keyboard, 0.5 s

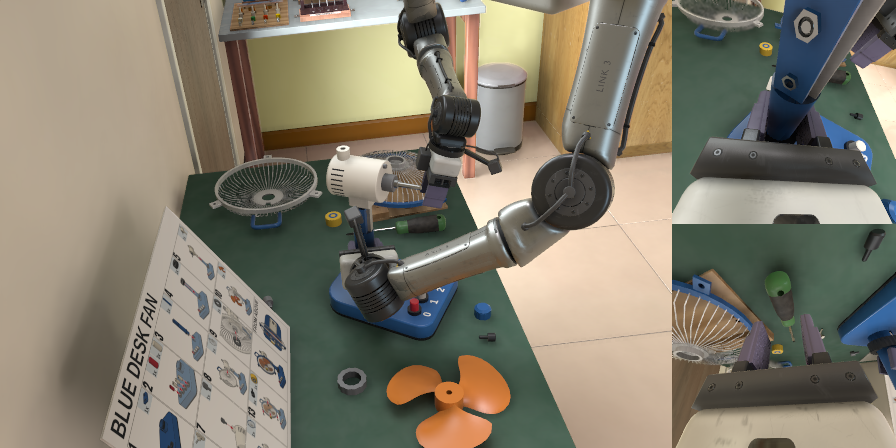R 130 725 1170, -27 96 0, 0 0 -100, 40. L -10 719 985, -7 26 96, 100 0 7, 34. Base. Camera 812, -5 55 83, 100 9 0

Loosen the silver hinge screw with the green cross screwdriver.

R> a5 f19 w1 q1 L> x34
